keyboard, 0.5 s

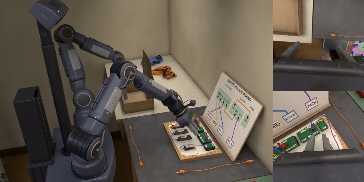R 236 868 1253, 57 80 -17, -30 0 -95, 22. L -132 777 1560, 8 100 1, 16 0 -99, 110. Base. Camera 975, -3 44 90, 100 8 0

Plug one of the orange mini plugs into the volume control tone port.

R> a21 r6 s62 i6 q8 j26
